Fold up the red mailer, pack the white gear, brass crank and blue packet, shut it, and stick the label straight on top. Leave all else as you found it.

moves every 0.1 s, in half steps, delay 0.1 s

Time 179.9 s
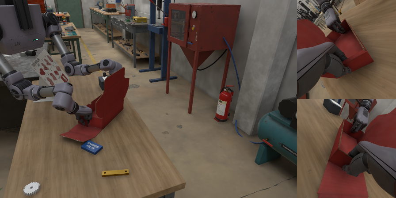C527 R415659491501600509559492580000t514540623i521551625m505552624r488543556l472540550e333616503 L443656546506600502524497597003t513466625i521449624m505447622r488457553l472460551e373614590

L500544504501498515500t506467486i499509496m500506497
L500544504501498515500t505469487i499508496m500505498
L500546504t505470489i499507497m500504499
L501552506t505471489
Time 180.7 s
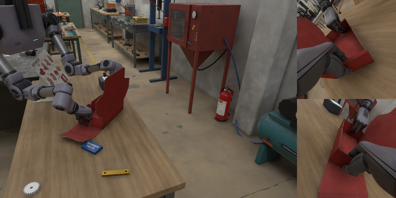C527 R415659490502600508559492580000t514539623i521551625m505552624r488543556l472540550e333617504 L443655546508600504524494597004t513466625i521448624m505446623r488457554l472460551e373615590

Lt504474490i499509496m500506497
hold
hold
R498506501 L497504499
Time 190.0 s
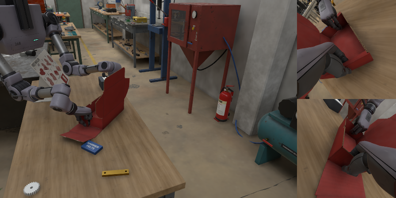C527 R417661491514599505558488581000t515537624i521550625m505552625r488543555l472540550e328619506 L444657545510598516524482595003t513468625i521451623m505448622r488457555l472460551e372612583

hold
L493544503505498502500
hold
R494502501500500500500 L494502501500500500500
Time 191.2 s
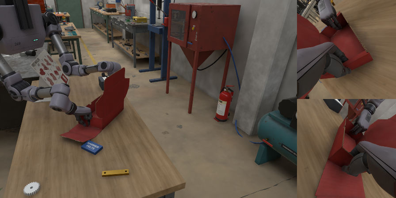C527 R416661491515599504558488581000t515537624i521550625m505552625r488543555l472540550e328619506 L444657545510598516524481595003t512467625i521450624m505447623r488457555l472460551e372612583

R496524502
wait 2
R496518502t501507498i500497499m500498499 L497510499
R496510502t500502500i500499500m500499500 L497516499
R498502501t500499500i500501500m500501500r500500501 L498522501
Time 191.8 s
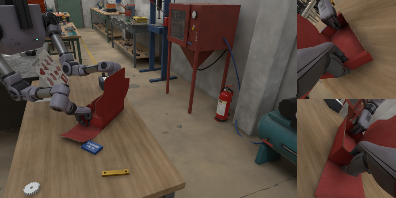C527 R417661491515599504558488581000t515536624i521550625m505552625r488543555l472540550e328619506 L444657545511598516524481595003t512467625i521450624m505447623r488457555l472460551e372612583

R498494501 L498526501
R500480500t500499500i500503501m500501500 L498528501
R500466500i500503500r500500499
R499458498t500498500i501505500m500503500
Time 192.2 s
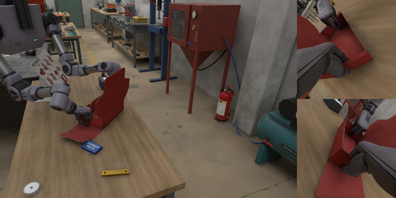C527 R416658491514599505558488581003t515534625i521551626m505553625r488543556l472540550e329619506 L444657545511598516524481595003t512467625i521450624m505447622r488457554l472460551e372612583

R499454498t500495500i501509500m500508500r500499502l500499502
R500446500t500491500i501514500m500511500r500499505l500499504
R501438502501502502500t500490499i501514500m500512500r500499505l500499505
R503450501505516506500t500489500i501513500m500512501r500499505l500499505
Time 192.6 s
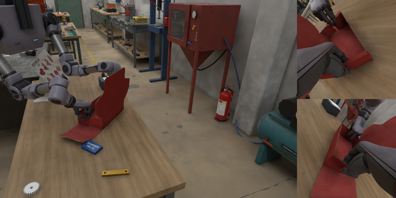C527 R416648491514599504558488581020t515527625i522562625m505563625r488542559l473539553e331618506 L444657545511598517524481595003t512467625i521450624m505447622r488457554l472460551e372612583

R506468499511532510500t500489500i501512500m500512500r500499505l500499504
R507482497519548513500t500489500i501511500m500511500r500499504l500499504
R507488497525558515500t500489500i501511500m500511500r500499503
R506492495527562514500t500489500i501511500m500511500r500499502
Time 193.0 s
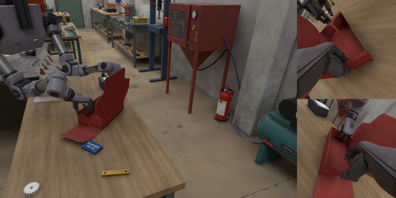C527 R418641491509599512577486562048t515514625i523577625m505578625r489541565l473538559e330619508 L444657545511598517524481595003t512467625i521450624m505447622r488457554l472460551e372612583

R508494494528564513500t500488500i501511500m500511500
R507494492530564512500t500488500i501511500m500511500
R507496492532562511500m500508500
R507498492536562510500t501497500
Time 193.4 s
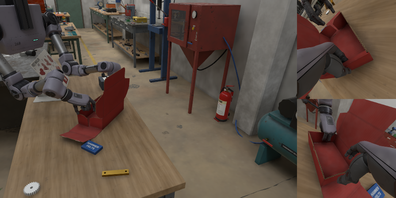C527 R419640491509595529597486518078t514499625i525592626m505592625r489540566l473538560e326621511 L444657545511598517524481595003t512467625i521450624m505447622r488457554l472460551e372612583

R505500491535560508500t501501500
R503500492531550505500
R501500493524536504500
R500500496512520503500
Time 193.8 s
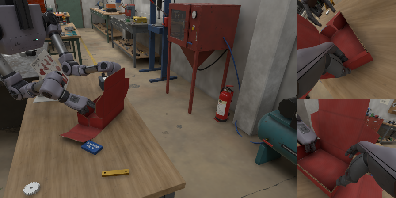C527 R421639490519587546597491477080t515499625i525594626m505594625r489540566l473538560e322622514 L444657545511598517524481595003t512467625i521450624m505447622r488457554l472460551e372612583

hold
R499500498500502500500
hold
R499502498 L498526501
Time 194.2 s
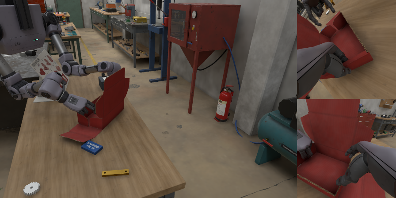C527 R421639490521585547595493470080t515499625i525594626m505594625r489540566l473538560e322622515 L444657545511598517524481595003t512467625i521450624m505447622r488457554l472460551e372612583

R500514496500502500500 L498520501
R503526492 L498514501
R501526493500502500500
R501520497 L498514501
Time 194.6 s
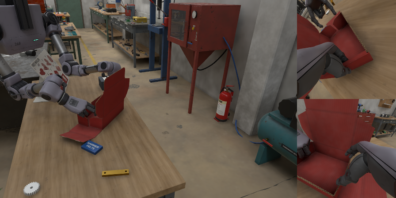C527 R422643489521585547595493469080t515499625i525594626m505594625r489540566l473538560e321623514 L444657545511598517524481595003t512467625i521450624m505447622r488457555l472460551e372612583

R500516500
R497518499
R496524500
R496528502t499501500
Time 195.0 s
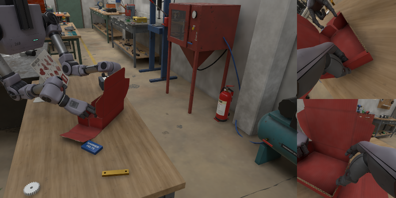C527 R422644489523585547595491469079t517498625i525594626m505592624r489540566l473538560e320623514 L444657545511598517524481595003t512467625i521450624m505447622r488457555l472460551e372612583

R495528503m500503502
Rt496502500m500505502
Rt495503500
Rm500506502
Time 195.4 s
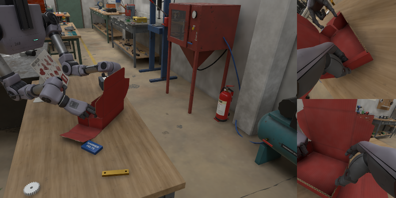C527 R423644488524585547595490469080t518497624i525594626m505591624r489540566l473538560e320623514 L444657545511598517524481595003t512467625i521450624m505447622r488457555l472460551e372612583

Ri500499500m500499502
R493528508t497506500i500495500m500498502
Rm500498501
R490528507t497507500
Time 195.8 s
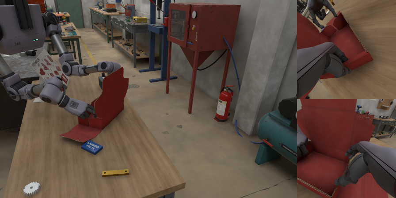C527 R422644489523585547595491469075t519498624i524590625m505588624r489540566l473538560e320623514 L444657545511598517524481595003t512467625i521450624m505447622r488457555l472460551e372612583

R490528507t496504500m500500501
R490528507t496514501i500494500m500495501r500500499l500500499
Rt497525500i499489500m500489500r500500497l500500497
Rt497528499i499488500m500489500
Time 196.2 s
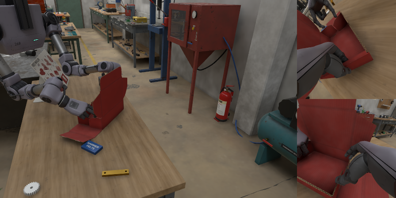C527 R422645489523585547595492469063t521507625i524583626m505586624r489540565l473538558e320623514 L444657545511598517524481595003t512467625i521450624m505447622r488457555l472460551e372612583

R492526506t495518499i500496500m500493501r500500497l500500497
Rt497501499i500502500m500497501r500500497l500500498
Rt498486501i500505500m500498503r500500503l500500503
Rt499483501i501507500m500501503
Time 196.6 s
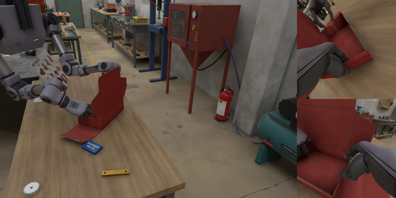C527 R422645489525585546595490469048t516520624i524580626m505585623r489540562l473538556e319623515 L444657545511598517524481595003t513467625i521450624m505447622r488457555l472460551e372612583

Rt499486500i501508500m500504503
hold
R496502502500500500500t500496500m500505503 L496502502500500500500
hold
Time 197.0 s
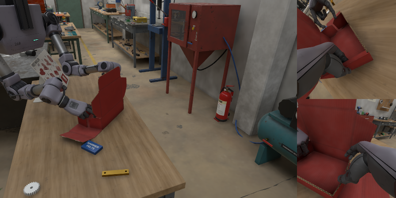C527 R422645489525585546594488469066t515506624i524588626m505586625r489540566l473538559e319624515 L444657545511598516524481595003t512467625i521450624m505447623r488457555l472460551e372612583

R500502500m500505502 L497502499
hold
Rm500504501
R498506501
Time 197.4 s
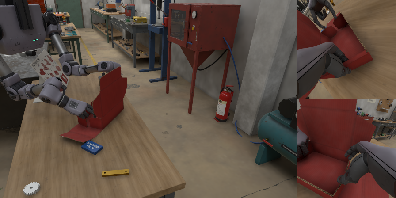C527 R422644489526585546594488469068t515505625i524588626m505588626r489540566l473538559e319623515 L443657545511598516524482595003t512466625i521450624m505447623r488456555l472460551e372612583

R496514502501500506500 L498506501t508456477i499516492m500513493
R495524503503500512500m500504500 L498512501t508458480i499515493m500511494
R493528503503500512500 Lt507460482i499513494m500510495
L498512501t507462483m500509495
R492526506502498508500m500506502 Li499512494
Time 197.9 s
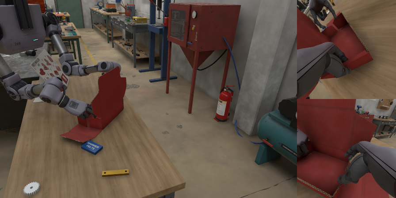C527 R422645489524585546594491468067t515505625i524588626m505587624r489540566l473538559e319623515 L444657545511598516524482595004t513467625i521450624m505447623r488457555l472460551e372612583

R494524505 Lt506463484i499512495m500508496
L498512501t506464484i499511495
Rm500506503 Lt506463484i499512495
L498516501t509453474i499518491m500514492
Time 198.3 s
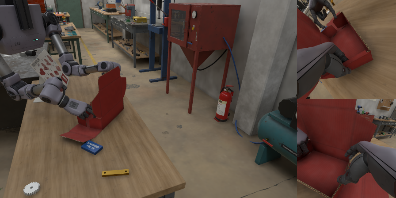C527 R422645489524586546595490469068t515505625i524588626m505588624r489540566l473538559e319623515 L444657545511598516524481595004t513467625i521449624m505447623r488457555l472460551e372612583

L498520501t509451472i498519490m500515491
Rm500506504 L498526501
Rm500507504 L498530501
L498532501503500501500
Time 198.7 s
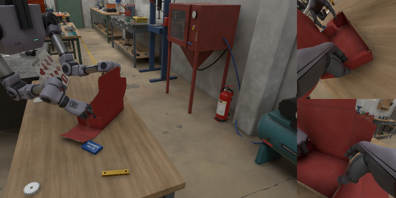C527 R422645489524586546595490469067t515505625i524588626m505587625r489540566l473538559e319623515 L444657545512598516524481595003t513467625i521450624m505447622r488457554l472460551e372612583

L498534501504500500500
Rm500508503 L498534501504500500500
L498536501507500501500
Rm500509503
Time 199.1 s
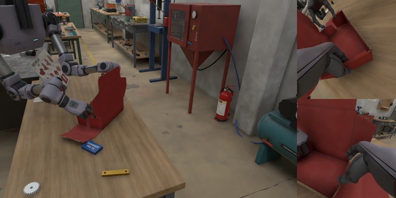C527 R422645489524586546595490469067t515505625i524588626m505587625r489540566l473538559e319623515 L444657545512598518524480595003t513467625i521451623m505448622r488457554l472460551e371612582

hold
hold
Rm500510503 L497534504503498501500
Rm500510502
hold
